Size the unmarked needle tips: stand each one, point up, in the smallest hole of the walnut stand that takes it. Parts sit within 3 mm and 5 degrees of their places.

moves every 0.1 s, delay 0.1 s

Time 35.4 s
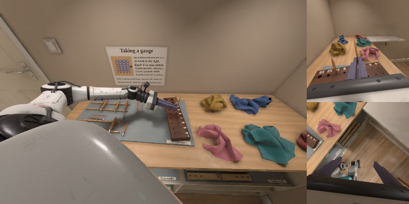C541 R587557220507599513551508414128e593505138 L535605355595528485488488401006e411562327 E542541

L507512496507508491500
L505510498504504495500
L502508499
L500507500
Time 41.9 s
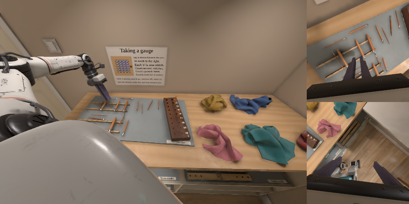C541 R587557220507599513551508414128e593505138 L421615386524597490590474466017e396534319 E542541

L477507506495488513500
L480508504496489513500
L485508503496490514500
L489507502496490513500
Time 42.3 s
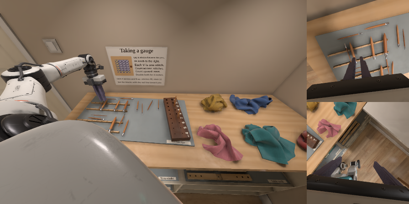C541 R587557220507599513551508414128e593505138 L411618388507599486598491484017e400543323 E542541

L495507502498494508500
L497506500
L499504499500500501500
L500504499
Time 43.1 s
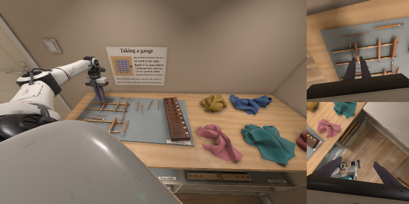C541 R587557220507599513551508414128e593505138 L409622388498598483600500492017e404549325 E542541

L499522498500501500500
L499523498
L500517498
L500510499
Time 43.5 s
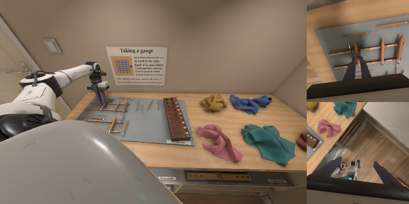C541 R587557220507599513551508414128e593505138 L408629387498598483600500491017e404551325 E542541

L500505499
L499502500
hold
hold
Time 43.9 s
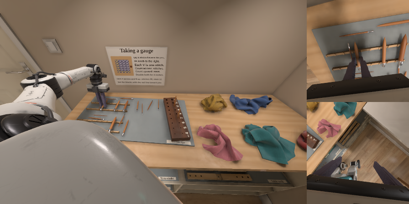C541 R587557220507599513551508414128e593505138 L408632387498598483600500491017e404552325 E542541

L501500500500500500483
hold
L500500500
hold
hold
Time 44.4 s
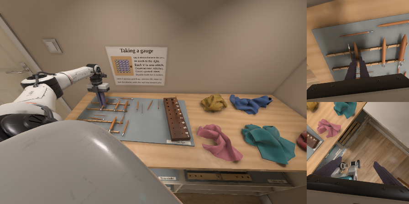C541 R587557220507599513551508414128e593505138 L408632387498598483600500491011e404552325 E542541

hold
L500495500
L501490500501501499500
L505485500504503496500
L510482500507506493500
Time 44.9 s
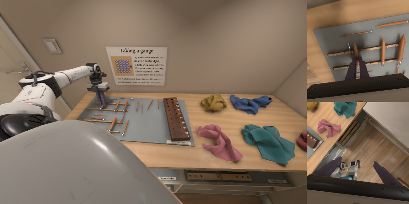C541 R587557220507599513551508414128e593505138 L408630387499599483600500491011e403550325 E542541

L515481501508508491500
L520481501508509490500
L523482500509509490500
L526483500509508490500
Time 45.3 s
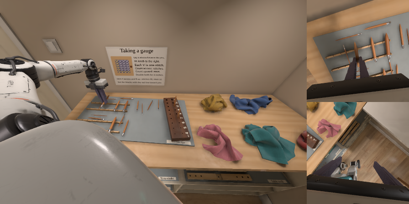C541 R587557220507599513551508414128e593505138 L415622388509599494597490479011e397535320 E542541

L530483500509508489500
L533484501509508490500
L536485501509509490500
L539485501509509490500
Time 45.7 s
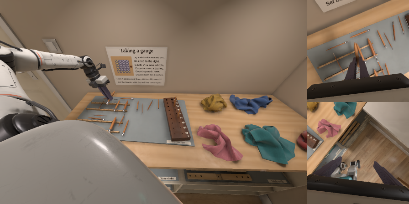C541 R587557220507599513551508414128e593505138 L427615388523597506592480465011e395523315 E542541

L541486501509508490500
L543487501509508490500
L545488501509509490500
L546489501509509490500
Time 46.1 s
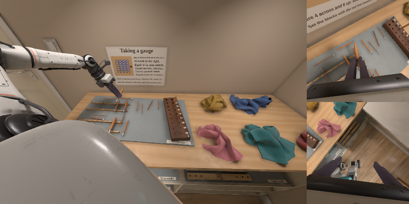C541 R587557220507599513551508414128e593505138 L445609388539591516582474450011e393521312 E542541

L547490501509509490500
L549491501509509490500
L549492501509508490500
L549492501509508490500
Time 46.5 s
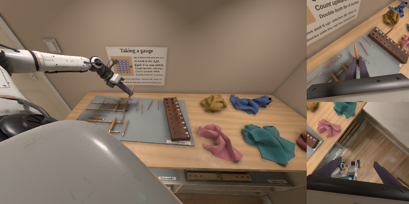C541 R587557220507599513551508414128e593505138 L466604388554582521570470435011e393525313 E542541

L549493501510509490500
L548495501510509491500
L547496501509508491500
L546496501509508490500
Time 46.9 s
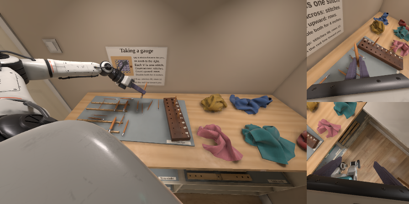C541 R587557220507599513551508414128e593505138 L488602389568570524557471423011e395533318 E542541

L545497501509508490500
L544499501509508490500
L542500501509509490500
L539501501509508490500
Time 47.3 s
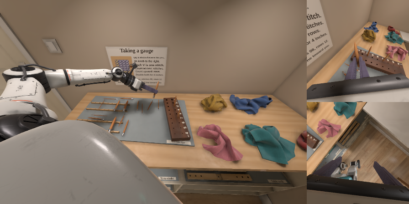C541 R587557220507599513551508414128e593505138 L508600389580556523542475413011e401545323 E542541

L536503500509508491500
L534504500510508491500
L531505500510508490500
L527506501509508490500
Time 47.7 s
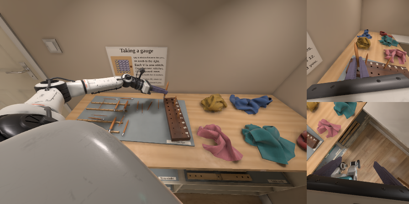C541 R587557220507599513551508414128e593505138 L524601389590541518527483405011e410559327 E542541

L523507501509509491500e526532501
L520509500509508491500
L516510500509507491500
L511512500508506493500
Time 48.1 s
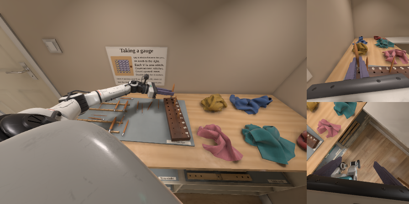C541 R587557220507599513551508414128e593505138 L535604390596525511513494401011e421574327 E542541

L506510500505504496500
L503508500
L501506500
L500505500
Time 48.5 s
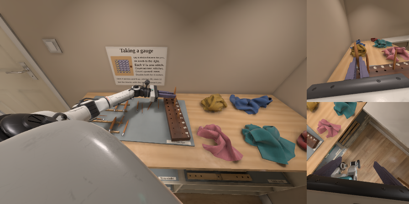C541 R587557220507599513551508414128e593505138 L538609390598517506506500400011e429582326 E542541

hold
hold
hold
L500505499
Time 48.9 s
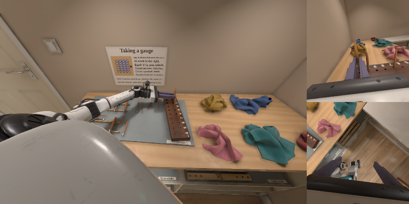C541 R587557220507599513551508414128e593505138 L538610390598517506506500400011e429582326 E542541

L500509499499500500500
L500509499
L500507500
L500507500
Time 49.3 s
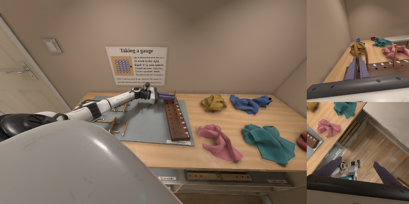C541 R587557220507599513551508414128e593505138 L538613389598517506506500400011e430583326 E542541

L500507500
hold
hold
hold
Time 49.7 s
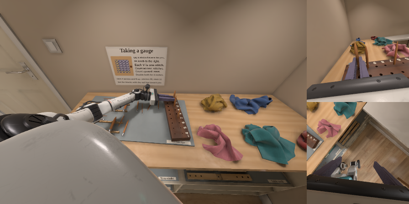C541 R587557220507599513551508414128e593505138 L538616389598517506506500400011e431584325 E542541

L500507500
L500513499
L500512499
L500509500500500500511
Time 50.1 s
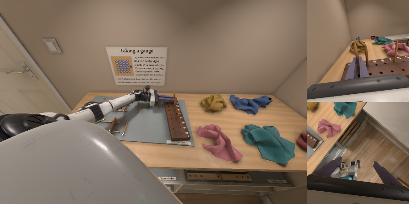C541 R587557220507599513551508414128e593505138 L538618389598517506506500400011e433585325 E542541

hold
hold
L500500500
L500500500
